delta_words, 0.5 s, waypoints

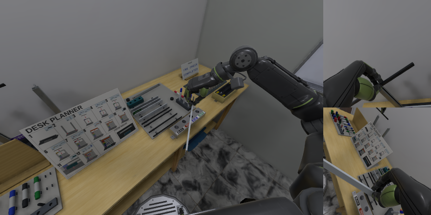R 135 337 358, 0 100 0, -96 0 27, 0, tips 15 41 123, 23 54 126, 6 54 125, -10 42 56, -22 42 51. L -719 280 316, -35 91 21, 80 41 -44, 0, tips 15 -41 123, 24 -53 125, 6 -54 125, -10 -43 56, -22 -42 51. Base. Head -9 46. Camera 657, 0 72 70, 100 -1 0

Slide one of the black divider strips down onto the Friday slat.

R right 6 down 2 away 3 tipaway 0t509547465i493471483m498475483r500500501l500500500 L right 7 up 4 away 3 tipaway 0t507457471i492528483m498526482r500500500l500500500 B473541457
